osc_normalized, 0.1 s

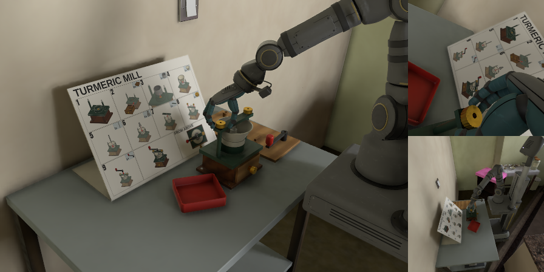R 428 207 175, -2 -1 -100, 79 62 -2, 32, tips 13 17 104, 18 62 105, 3 62 105. Base. Camera -87 907 640, 55 -67 -50, -76 -65 5

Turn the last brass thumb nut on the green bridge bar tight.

[0.000, 0.000, 0.000, 0.000, -0.001, 0.310, 0.20, 0.000, 0.000, 0.000, 0.000, 0.000, 0.000, 0.000, 0.000, 0.000, 0.000, 0.000, 0.000]
